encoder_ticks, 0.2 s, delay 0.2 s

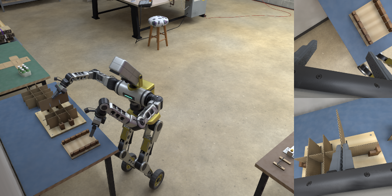R joints 120 110 -100 114 -110 60 22, 412 -552 200, 78 -21 -59, -26 -96 0, 2. L joints 93 12 -36 63 -114 115 -17, 561 98 312, 26 -31 -92, -85 -52 -6, 110. Torso joints 371. Base. Camera 1330 1105 1422, -65 -49 -58, -60 80 -1
3410,3298,915,3343,796,2732,2293,2,3105,2188,1634,2765,750,3356,1850,110,371,0,0,2048

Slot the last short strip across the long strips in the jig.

3370,3323,853,3356,750,2638,2318,0,3105,2188,1634,2765,750,3356,1850,110,371,0,0,2048
